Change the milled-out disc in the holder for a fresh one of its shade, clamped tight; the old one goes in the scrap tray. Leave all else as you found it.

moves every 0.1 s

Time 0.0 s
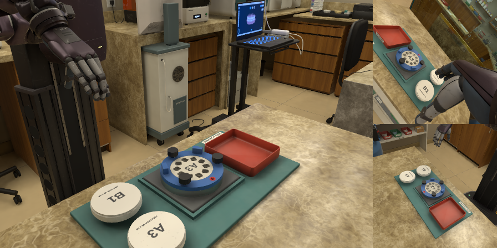C527 R452551387500600500587500450081t513490603i518589604m503590605r489590602l476588586e365522397

R500500501
B503496502
B510487507
B520475514
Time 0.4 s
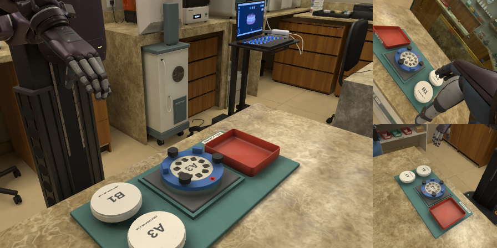C527 R453550384500600500587500452081t513490603i518589604m503590605r489590602l476588586e367522394

B528465519
B533459522
R502501499 B535457524
B533460523
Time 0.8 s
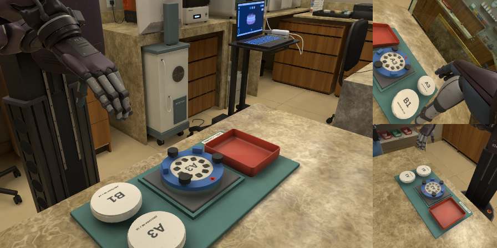C527 R467551363500600501591500458081t513490603i518589604m503590605r489590602l476588586e378522370

B528465519
B520474514
B511486508
hold
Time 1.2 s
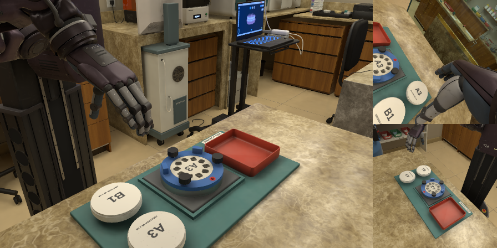C527 R475551354500600501592501461081t513490603i518589604m503590605r489590602l476588586e387522354

hold
R499498503
hold
hold
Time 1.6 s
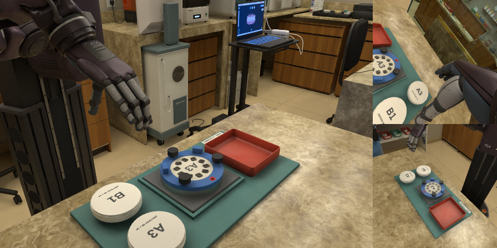C527 R474551355500600500592500461081t513490603i518589604m503590605r489590602l476588586e387522355

hold
hold
hold
R500500501
hold
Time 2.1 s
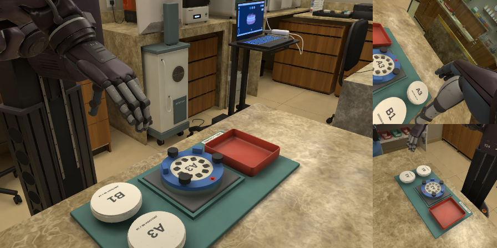C527 R474551355500600500592500461081t513490603i518589604m503590605r489590602l476588586e387522355

Re498497500
Re498494500
Re497493500
Re497492500
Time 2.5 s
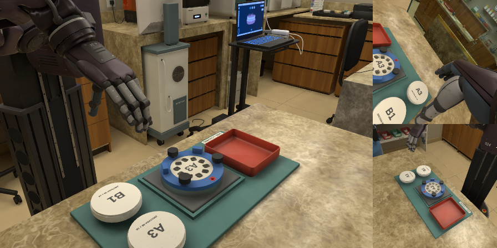C527 R474551355500600500592500461081t513490603i518589604m503590605r489590602l476588586e387520355

Re497490500
R500501501e497488500
Re497487500
Re497485500
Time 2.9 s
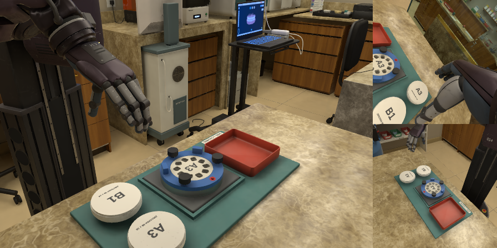C527 R474551355500600500592500461081t513490603i518589604m503590605r489590602l476588586e386514355

Re498484500
Re498483500
Re499483500
Re500483501
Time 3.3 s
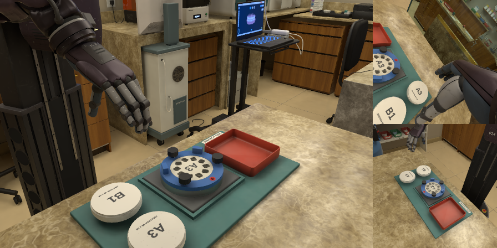C527 R474551355500600500592500461081t513490603i518589604m503590605r489590602l476588586e385507355

R501499501e500482500
Re501483500
Re501484500
Re501486500
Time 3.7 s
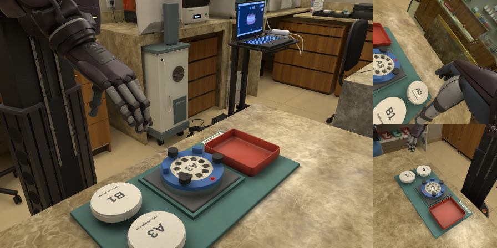C527 R474551355500600500592500461081t513490603i518589604m503590605r489590602l476588586e386500355

Re501488500
hold
R500499502e500493500
Re500495500
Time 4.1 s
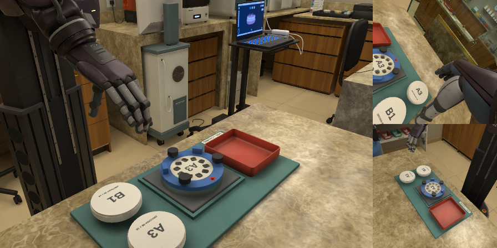C527 R474551355500600500592500461081t513490603i518589604m503590605r489590602l476588586e386496354

hold
hold
hold
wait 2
Ri501500500r500491501l500498501
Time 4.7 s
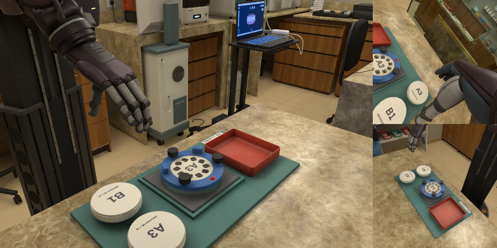C527 R474551355500600500592500461081t513490603i518589604m503590605r489590602l476588586e387495354

Rm501500500r500464495l502480506
Ri502500500m502500500r502446473l505455497
Rr502456456l506448473
Rl503467461
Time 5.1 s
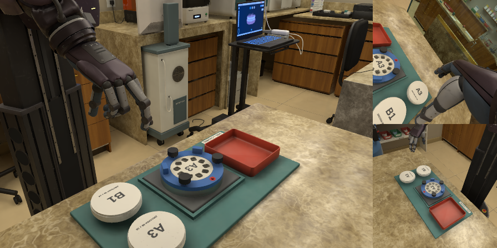C527 R474551355500600500592500461081t513490603i520589604m505590605r491534569l482535574e386495354

Rl502489470
Rl500500486
Rr500501496l501500495
R501500501500501500500l500501497
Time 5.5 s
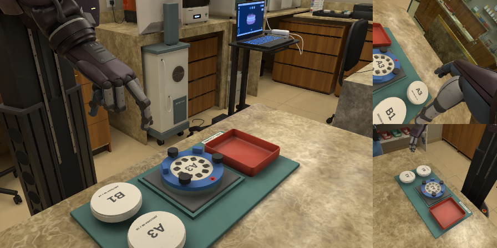C527 R474551355500600500592500461081t513489603i520589604m505590605r491533558l482532551e386495354

R502501501501503502500r500501497
R504503501502507504500
R508506501503513506500
R512509502504518507500
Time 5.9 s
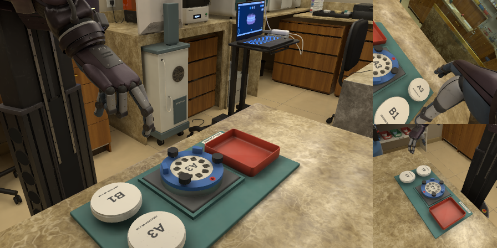C527 R476553355494600504585508449081t513489603i520589604m505590605r491534556l482533550e392492353

R515512504503522508500
R519514506502526508500e552481500
R522515510499528506500e556484503
R525515513497529503500e560490508
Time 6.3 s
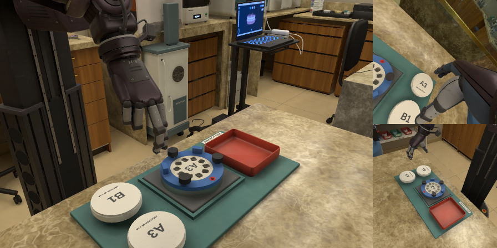C527 R484559358487599510559516421081t513489603i520589604m505590605r491534556l482533550e413485353

R527517517495528500500e559495512
R526517521494527498500e558501516
R524517523493524496500e554506519
R521515524493521494500e545506519
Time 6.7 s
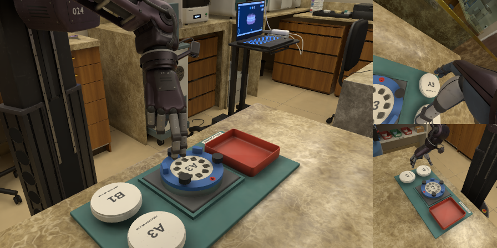C527 R495567366493600505527507404081t513489603i520589604m505590605r491534556l482533550e437485360

R517512522494516494500e536507518
R512509518496511495500e525506514
R507506512497507496500
R503502506
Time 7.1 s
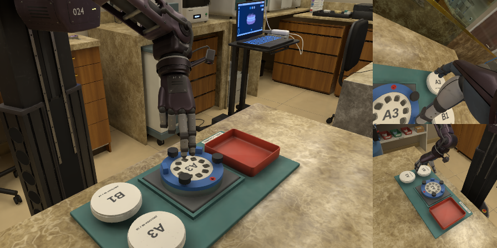C527 R500570372500600500513500401081t513489603i520589604m505590605r491534556l482533550e449487366

hold
hold
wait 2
R500498502
R499498503
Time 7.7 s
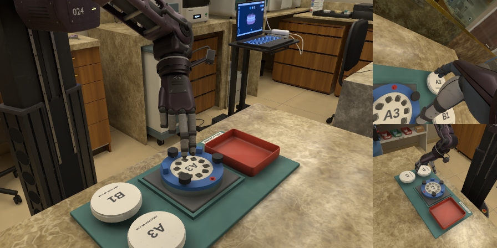C527 R500570372500600500513500401081t513489603i520589604m505590605r491534556l482533550e450488366

hold
hold
hold
R500501501500505500500t500508501i500490501m500492500e505496504
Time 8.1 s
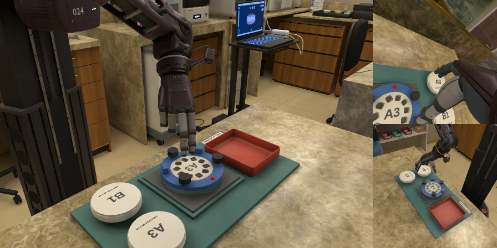C527 R500570373500600500512500401081t513490603i520589604m505589605r491534556l482533550e450488366

R500503500500511500500t500512501i500485501m500488500e510495508
R501506499500517500500t500513501i500487500m500488500e514498511
R500508499500522500500t500512500i500489500m500488500e518502514
R500510498500527500500t500512500i500488500m500488500e520501517
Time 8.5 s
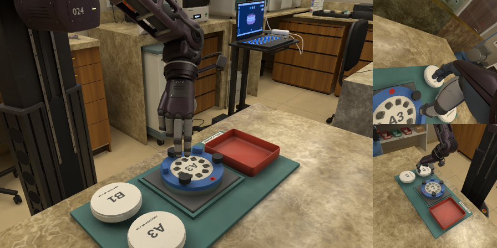C527 R500573372500600500485500401055t513505605i520571605m505574605r491534556l482533550e455487371

R500511498500531500500t500513500i500493500m500488500e521506518
R500512498500533500500t500505500i500495500m500495500e519510517
R500511498500533500500t500503500i500497500m500495500e516512515
R500510497499531500500t500499500i500499500m500499500e513514513
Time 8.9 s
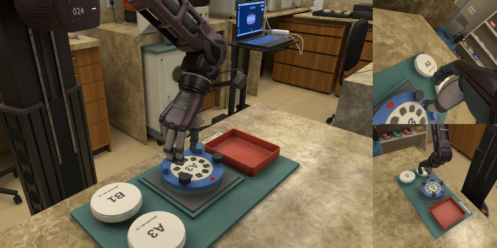C527 R500578370500600500441500419038t513513605i520564605m505565605r491534556l482533550e463490378

R501510498500528500500t501514498i500493499m500493498r500500499l501500499e513515513
R500513499500523500500t500503500i500499500m500498500r501500500l501500500e510516511
R500515500500519500500t501515497i499492499m500492498r500500499l500500499e509515511
R500515501500514500500t499495501i500502501m500502501r500500501l500500501
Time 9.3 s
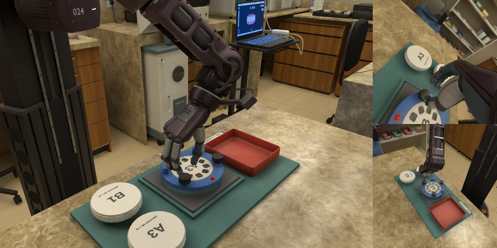C527 R501584369500600500419500442023t513524603i519558605m505559604r492534555l482533549e468497383

R500512501500509500500r499500500
R499507501t499492501i501504500m500504501
R499502501499501499500
hold
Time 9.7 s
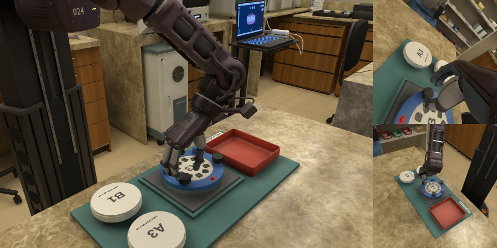C527 R501587369501600500415500447034t512516604i520562605m505563605r491534556l482533550e469501384

R499499502500500500500r501500500
hold
hold
R499507502
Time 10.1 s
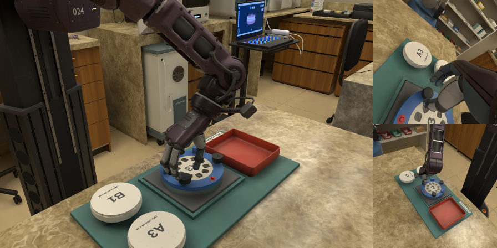C527 R500587369500600500415500447034t512516604i520562605m505563605r492534556l482533550e469501384

R497515502
R498517502
R499515501
R499509501
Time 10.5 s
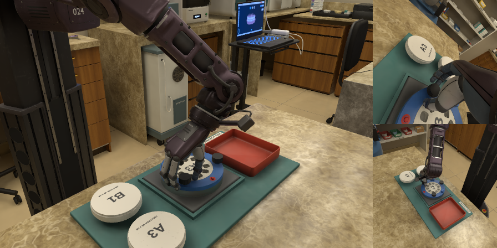C527 R500593370500600500415500447033t512516604i520562605m505563605r492534556l482533550e469506386

hold
R499503501
hold
hold
R499499501
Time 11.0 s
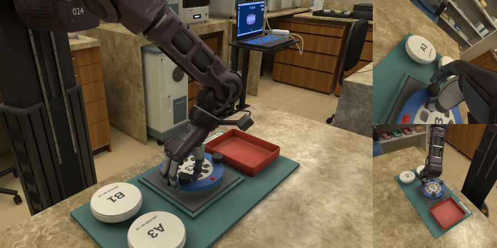C527 R500593370501600500415501447034t512516604i520562605m505563605r492534556l482533550e469506385

R499495501
R499495501
R499496502
hold
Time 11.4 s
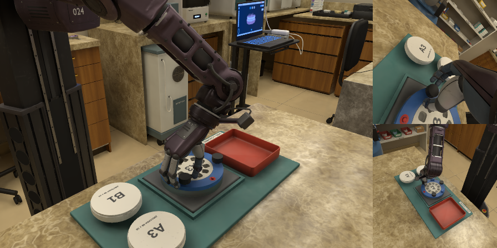C527 R500592370500600500415500447034t512516604i520562605m505563605r492534556l482533550e469505385

hold
hold
Rt500512500i500489500m500488500
hold
Rt500511500i500489500m500489500
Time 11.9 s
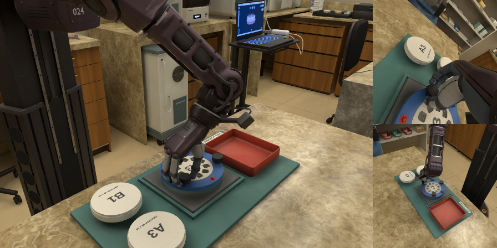C527 R500592370500600500415500447020t512522605i520555605m505555606r492534556l482533550e469505385

Rt501514495i499496498m500495497r500500499l500500499
Rt504533483i497487494m499486491r500500497l500500498
Rt508547467i496478488m499478485
R499499501500490500500i496477489m499477486l501500498e501491501
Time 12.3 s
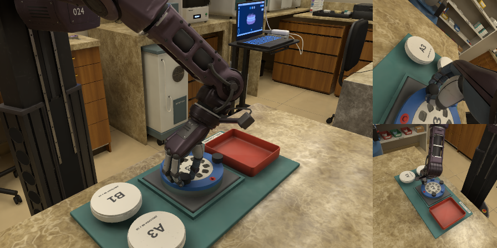C527 R500592370500600500415500447016t513526604i520554605m504554604r492534553l482533549e469505385

R498498500500470500500t508546467i496474488m500475486r500500498l501500498
R498498500499456500500i496473487r500500498
R498498499499450500500i495474487r500500498l500500498e488484483
R499499500500449500500t507545467i495476488m500477486r499500498l500500498e479492473
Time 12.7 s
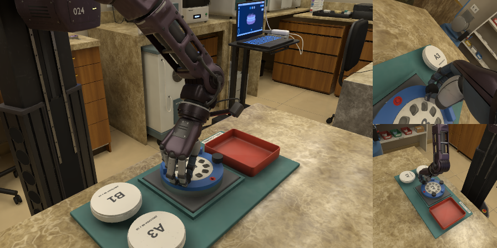C527 R500592370500600500455500411015t514525604i521553605m504553604r492534551l483533547e467498382

R499499500501450500500t506543471i496478489m500479488r499500498
R499499500500449500500t504541474i496479490m500480489r500500498l500500498
R500499500500449500500t503540476i497479491m500481490r500501498
R500499501500449500500t503540477i496481492m499482491l500501498
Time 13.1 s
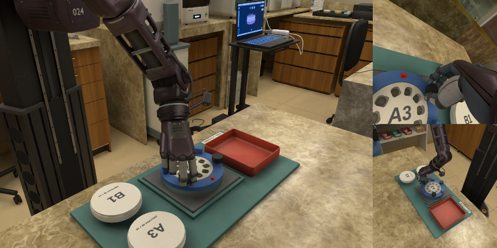C527 R500592370500600501525501403013t514526604i526548603m504553605r492534549l482533544e458495372

R500499500500449499500t503537479i492489495
R499499499500449499500t503533483i493491496m500484492r500501499
R499499499500450500500t504531485m497483492l500501499
R499499498499450500500t505530486i496490496m497482491r500501499
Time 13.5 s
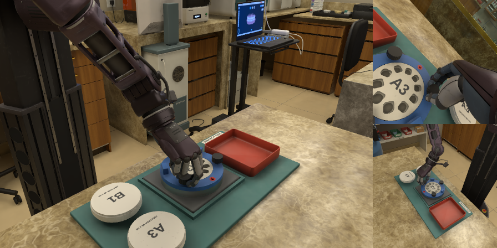C527 R500592371499600501583501445015t512526604i521551604m504555606r492535548l482534543e444495362

R499499498500450500500t504532484i496488495m500481490
R500499498500460499500t503537479i496484493m500479489
R500499499500479499500t503541474i496480491m499477487
Rt503543471i496478490m498476486
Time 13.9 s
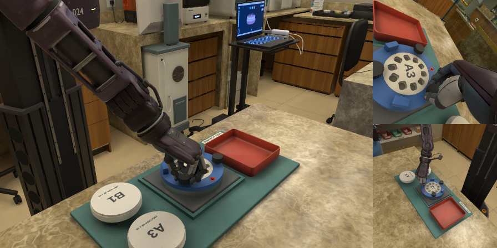C527 R499592370500600501600500495015t515526604i520552604m506555605r492536547l482535543e436496358

Rt503544470
Ri496478489m499475485
hold
Rt503542472i496480490m500475486
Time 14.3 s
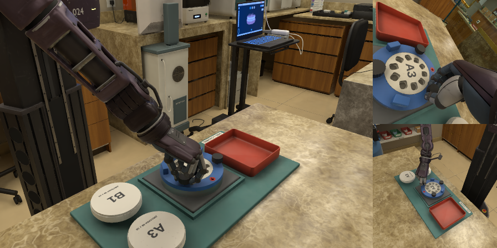C527 R499592370500600501600500496014t515526604i521551604m504554605r492536547l482535543e436496358

Rt503541473i495481491m500476486
Rt501533483i497485494m500482491
Rt500512496i499495498m500493497
Rt500499500i499502500m500501500
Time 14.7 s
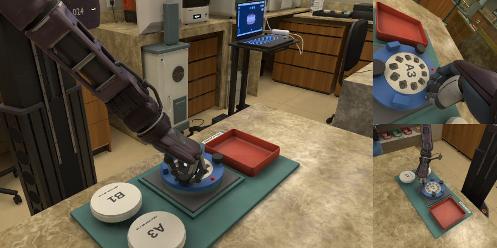C527 R499592370500600501600500496015t515526604i522551604m504555605r492536547l482535543e436496358

Rt500497500i499504500m500503500
Rt500496500i500505500m500505500
Rt498491500i499510501m501509500r500500503l500499503
Rt497491500i498510501m501504500r500499503
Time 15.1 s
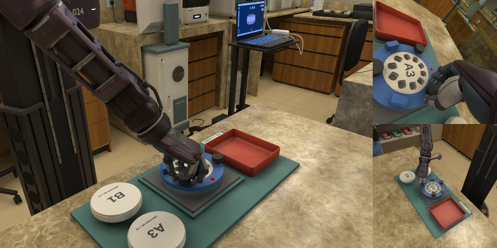C527 R500592370500600501600500496026t515520604i522557605m504560605r492535548l482535543e436496358

R500499501t498495500i498505501r500500504l500498505
R500499501500503500500t499500500i499500500r500500503l500499502e496504498
R501499502500520499500r500500503
R500499502500538500500i500499500l501500501e485526495
